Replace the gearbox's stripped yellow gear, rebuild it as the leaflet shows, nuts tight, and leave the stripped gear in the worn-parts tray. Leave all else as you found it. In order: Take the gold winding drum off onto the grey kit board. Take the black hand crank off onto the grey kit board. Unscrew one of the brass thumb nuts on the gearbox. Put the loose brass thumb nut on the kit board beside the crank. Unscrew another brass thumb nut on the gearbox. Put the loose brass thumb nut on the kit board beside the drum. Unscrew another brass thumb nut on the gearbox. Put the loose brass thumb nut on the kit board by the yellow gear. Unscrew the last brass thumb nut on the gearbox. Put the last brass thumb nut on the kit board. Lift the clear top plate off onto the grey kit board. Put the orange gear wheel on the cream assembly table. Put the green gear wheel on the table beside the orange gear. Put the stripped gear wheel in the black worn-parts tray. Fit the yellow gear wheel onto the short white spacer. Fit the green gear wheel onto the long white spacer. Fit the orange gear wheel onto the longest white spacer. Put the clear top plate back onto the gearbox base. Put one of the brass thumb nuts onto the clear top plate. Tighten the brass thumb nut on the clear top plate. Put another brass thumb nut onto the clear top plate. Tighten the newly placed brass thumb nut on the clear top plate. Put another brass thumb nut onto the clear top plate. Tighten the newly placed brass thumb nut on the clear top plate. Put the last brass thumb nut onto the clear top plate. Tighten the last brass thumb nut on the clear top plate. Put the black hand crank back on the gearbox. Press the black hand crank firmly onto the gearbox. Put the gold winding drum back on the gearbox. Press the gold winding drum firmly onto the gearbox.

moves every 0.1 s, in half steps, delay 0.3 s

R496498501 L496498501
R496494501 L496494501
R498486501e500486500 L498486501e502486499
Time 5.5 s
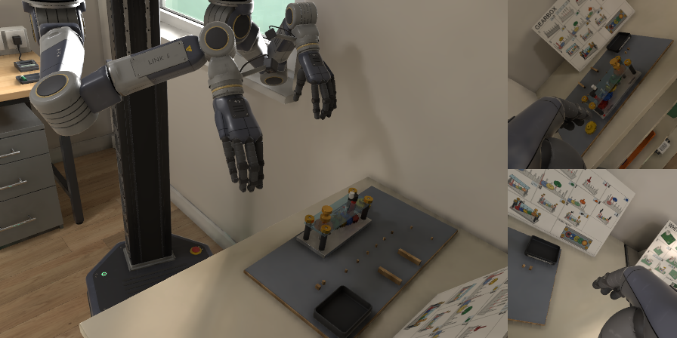C532 R505608424500600500543500410096t515488623i521606624m504606625r487607622l472604602e421583430 L546610512500600500456500590096t515512623i521394624m504394625r487393622l472396602e526612590

R498472501e500472500 L498472501e499474498
R496460501e500462500 L498460501e499462498
R496452501e502456499 L496450501e506452500
R496446501e503454501 L496446501e511446502
R498452501e503456501 L498452501e506454500
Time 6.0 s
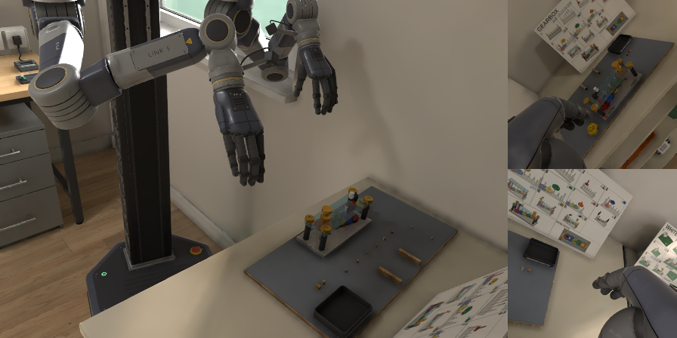C532 R505602424500600500543500410096t515488623i521606624m504606625r487607622l472604602e421578430 L546604512500600500456500590096t515512623i521394624m504394625r487393622l472396602e526607590

R498456501e502458499 L498456501e504458499
R496460501e500460500 L496460501e500462500
R496460501e500462500 L496460501e500462500
R496460501e500462500 L496460501e499462498
R496458501e500460500 L496458501e502458499
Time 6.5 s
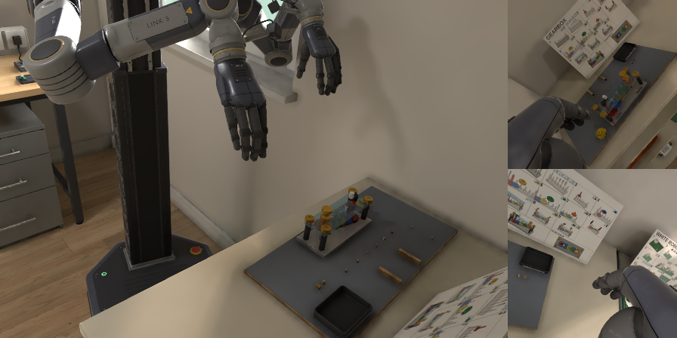C532 R505589424500600500543500410096t515488623i521606624m504606625r487607622l472604602e421565430 L546591512500600500456500590096t515512623i521394624m504394625r487393622l472396602e527594591

R498460501e500460500 L496460501e500460500
R498458501e500460500 L498458501e502460499
R496460501e500460500 L498460501e499462498
R496462501e500462500 L496462501e497462499
R496468501e498466501 L496468501e493468498
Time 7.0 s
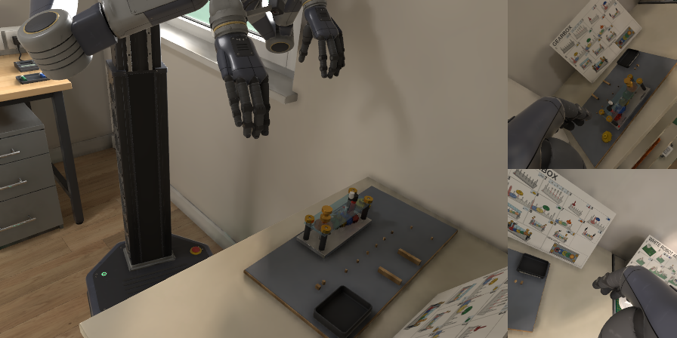C532 R505578424500600500543500410096t515488623i521606624m504606625r487607622l472604602e421554430 L546580512500600500456500590096t515512623i521394624m504394625r487393622l472396602e527582591

R496478501e498474501 L496478501e490480497
hold
hold
hold
hold
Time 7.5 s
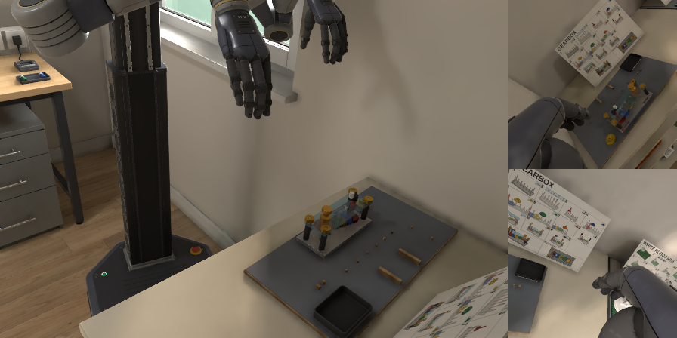C532 R504571424500600500543500410096t515488623i521606624m504606625r487607622l472604602e421547430 L546573512500600500456500590096t515512623i521394624m504394625r487393622l472396602e525576590

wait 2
Rr500497501
Ri501500500m501500500r500476499l501488505
Ri502500500m502500500r501442481l505457504
Rr502440455l507437481
Rr502462451l505450456
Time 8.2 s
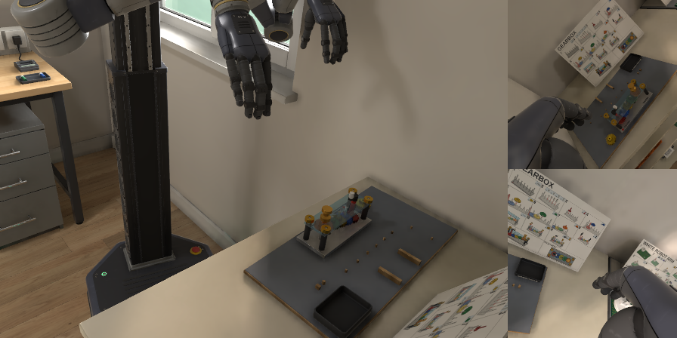C532 R505571424500600500543500410096t515488623i521606624m504606625r487605622l472604602e421547430 L546573512500600500456500590096t515512623i521394624m504394625r487393622l472396602e526576590

Ri501500500r501489467l503477458
Rr501499488
Rl500501491
Rr501500498l500501496
Rr500500498l500501497e510528511
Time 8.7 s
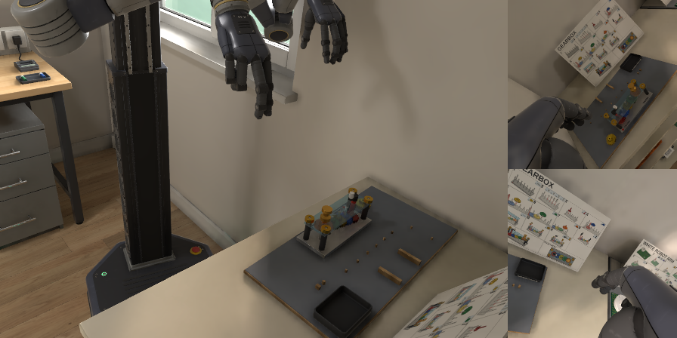C532 R505571424500600500543500410096t515488623i523605624m506606625r489540571l478538566e421547430 L546573512500600500456500590096t515512623i521394624m504394625r487393622l472396602e526576590

Rr500500496e519552523
Re520552527
Rr500500498e521546528
Rt500502501i500497501m500498500e522544530
R477504500500502500500t500510501i500487501m500490500 L490504495500502500500
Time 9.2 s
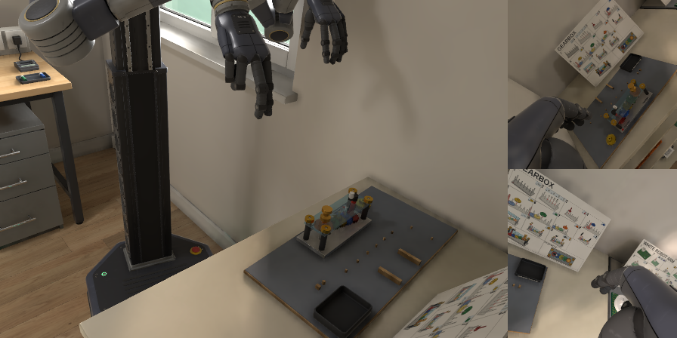C532 R505571424500600500543500410096t515488623i524605624m506606625r490540567l478539560e424555434 L546573512500600500456500590096t515512623i521394624m504394625r487393622l472396602e526576590

R449512500500504500500t500511501i500485501m500488500 L479512490502504499500
R421518495499506498500t500513501i500489500m500488500 L472516487502504499500
R400522494500506500500t500512500i500490500m500488500e425542493 L471516485503504501500
R394524494500506500500t500512500i500489500m500488500e418542498 L473516484503506501500
R394524494500506500500t500512500i500489500m500488500e418544509 L474518486503506501500
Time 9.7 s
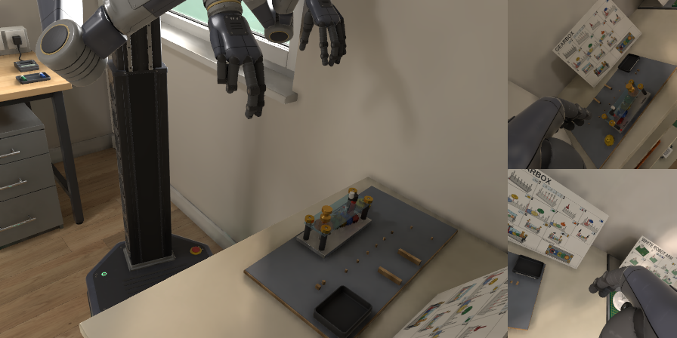C532 R498573423500600500542500409081t515498624i524592626m506596625r490540566l478539560e419566437 L543576510500600501458499591096t515512623i521394624m504394625r487393622l472396602e525577589

R394524496501506502500t500512500i500489500m501488500e417544518 L474518488503506501500
R394524496501506502500t500510500i500489500m501488500e415542525 L476518487503506501500
R394526496501506502500t500509500i500494500m500495500 L476518486503506501500
R394526494501506502500t500502500i500496500m500495500 L474518486502506499500
R394524494501506502500t500503500m500497500 L474518486502506499500
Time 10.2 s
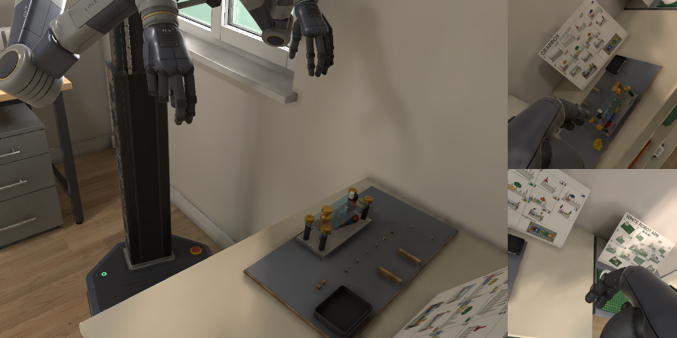C532 R469580422501600500536500407046t515516625i524576626m506578625r490540566l478539560e395579440 L537581506499600504463496593096t515512623i521394624m504394625r487393622l472396602e525579587

R394524494500508500500t500505499i500495499m500496499e423538562 L476518486503506501500
R396524495500508500500t500501500i500499500m500499500 L476518486503508501500
R396524495501508502500t500501500 L476516487503508501500
R395524494501508502500i500502500 L476516487503506501500
R394526494500508500500 L476518487503506501500
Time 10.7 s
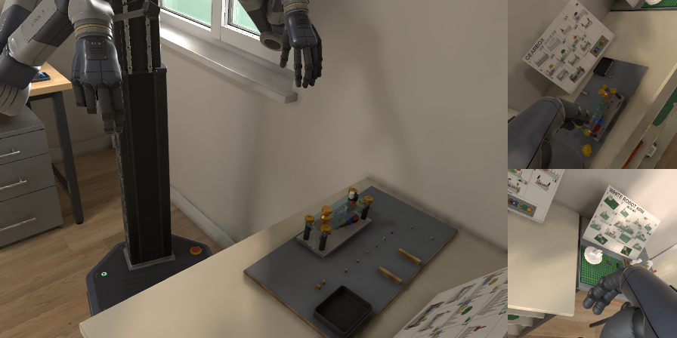C532 R439587420501600500530500405030t515524624i524568625m506570625r490540566l478539560e374591458 L530586502498600506469493595096t515512623i521394624m504394625r487393622l472396602e526582584

R394526496498508501500m500499500e487528603 L476520486503508501500
R394524496499508503500e501524591 L476518486503508501500
R394524494501508502500e526524578 L476518487503506501500
R394526494501508502500e542520561 L476518487504506499500
R396524495500508500500e538514546 L476518486504508499500
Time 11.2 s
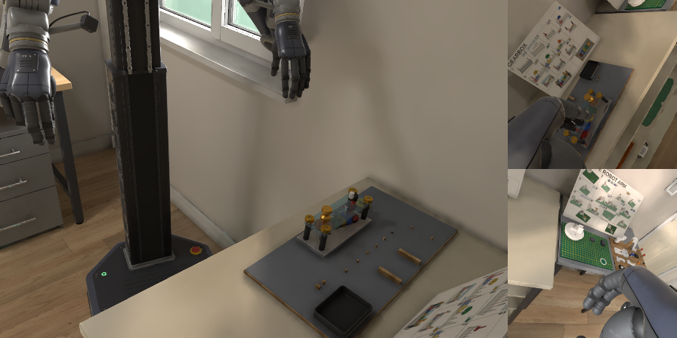C532 R410594418501600500523499403032t515523624i524570625m506570625r490540566l478539560e368600485 L524592498497599510476490597096t515512623i521394624m504394625r487393622l472396602e527583580

R394524496500508500500e527508528 L476518486503506501500
R394524494499506503500e524506513 L476518487503506501500
R394526494501506502500e519504499 L474518488503506501500
R394526496500506500500e509502490 L474518486503506501500
R396524495500506500500e501500485 L476518486502506499500
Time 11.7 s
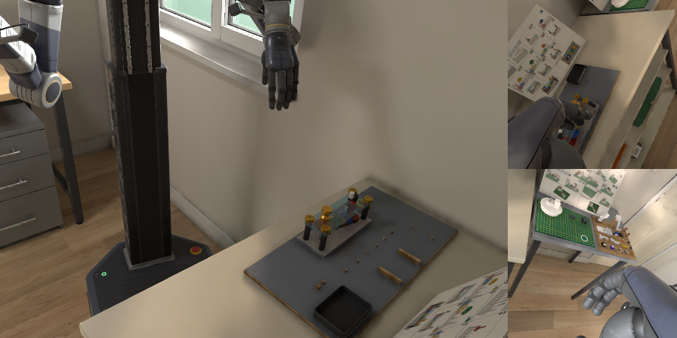C532 R381601416501600500515500401031t515523624i524570625m506570625r490540566l478539560e378604496 L517597493498599513482487597096t515512623i521394624m504394625r487393622l472396602e529585575

R396524495499506503500e492498479 L476518487502506499500
R396524495499506503500e482494479 L476518487
R405520496500506500500 L476518487501504502500
R422516497500506500500 L476518487503506501500
R451510501 L483512494
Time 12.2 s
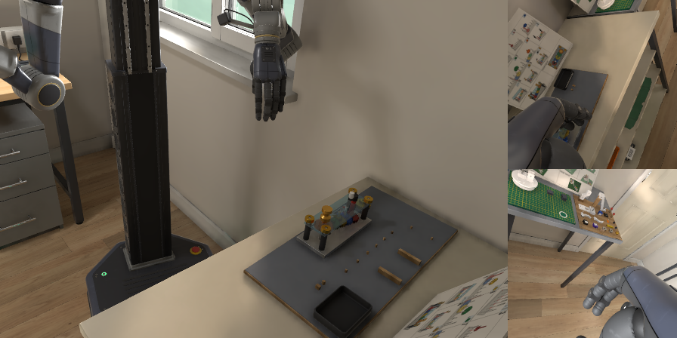C532 R352609415501600500510500401031t515523624i524570625m506570625r490540566l478539560e376603492 L510602489498599516487484598096t515512623i521394624m504394625r487393622l472396602e530587570

R482504502499502503500 L495504498
L501500502
hold
hold
hold
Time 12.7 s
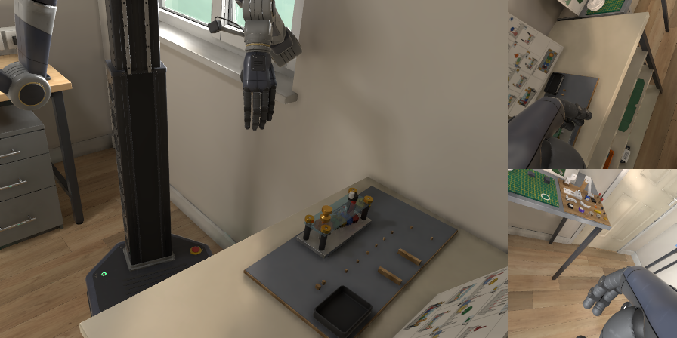C532 R338612414500600500507500400031t515523624i524570625m506570625r490540566l478539560e372602490 L506606487498598517490483598096t515512623i521394624m504394625r487393622l472396602e530588567

hold
R499498504 L499498504
L499498504
hold
hold
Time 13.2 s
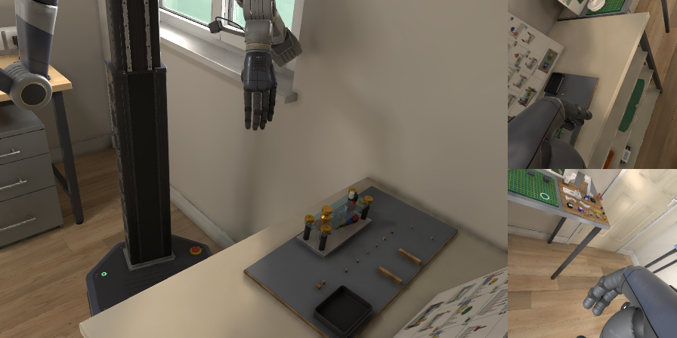C532 R338612414500600500507500400031t515523624i524570625m506570625r490540566l478539560e373602490 L506606487498598517490483598096t515512623i521394624m504394625r487393622l472396602e530588567

B500500502
B500498511
B499496525
B499494540
B499493552
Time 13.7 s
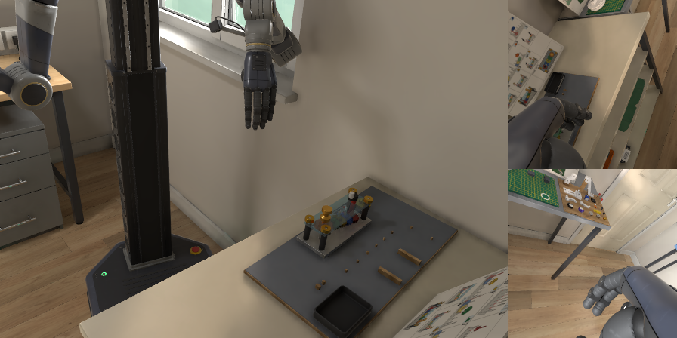C532 R339612413500600500508500400031t515523624i524570625m506570625r490540566l478539560e373602490 L507605488498598517489483598096t515512623i521394624m504394625r487393622l472396602e530588569

B499491561
B498490566
B498490568
B499490566
B499491561
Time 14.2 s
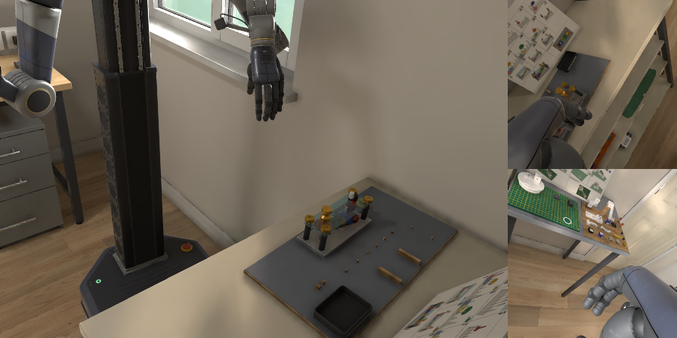C532 R363612395500600500528500404031t515523624i524570625m506570625r490540566l478539560e380602477 L512605503494598516469483594096t515512623i521394624m504394625r487393622l472396602e517588586

B499493551
B499494538
B499496524
B499499510
B500500506
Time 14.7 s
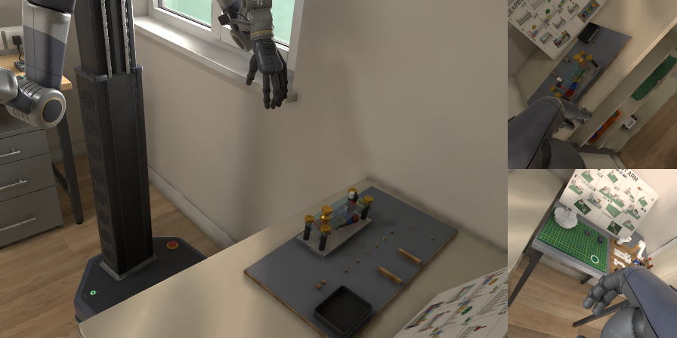C532 R391612382500600500548500412031t515523624i524570625m506570625r490540566l478539560e390602466 L513605519491598515450483585096t515512623i521394624m504394625r487393622l472396602e501588602

B500499512
R501498502 B500499522
B500499531
B500498539
B499497547
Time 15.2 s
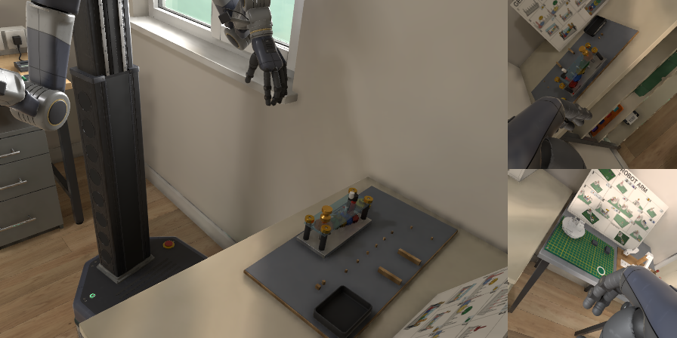C532 R398612380500600500553500415031t515523624i524570625m506570625r490540566l478539560e393602464 L513605523490598514445483582096t515512623i521394624m504394625r487393622l472396602e496588606

B499497554
B499496560
B500496566
B500496571
B499496574
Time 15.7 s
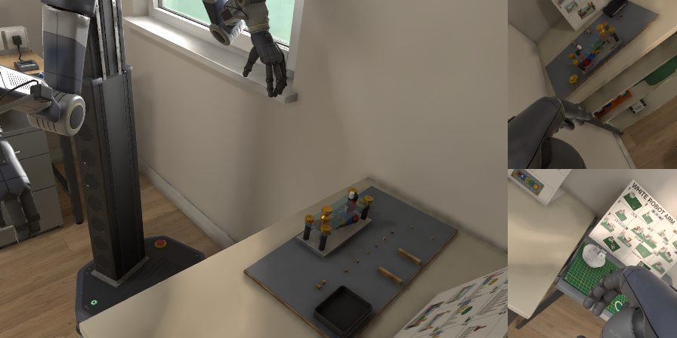C532 R427612377500600500568500426031t515523624i524570625m506570625r490540566l478539560e406602458 L512605539488598512431483570096t515512623i521394624m504394625r487393622l472396602e480588617

B499496577
B500496579
B499495579
B499495579
B499496578
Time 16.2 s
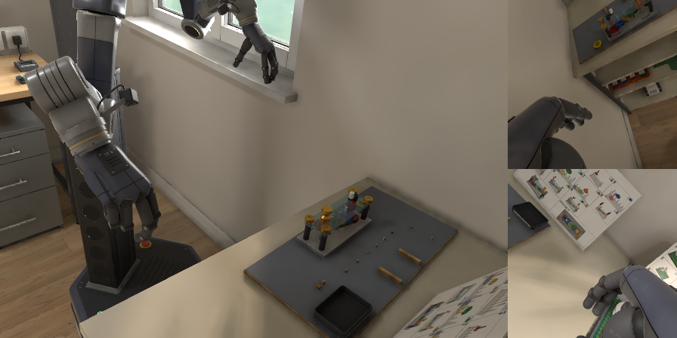C532 R471612383500600500586500449031t515523624i524570625m506570625r490540566l478539560e427602454 L506605563485598508414483547096t515512623i521394624m504394625r487393622l472396602e453588628

B500496576
B500496573
B500496568
B499497563
B499497557
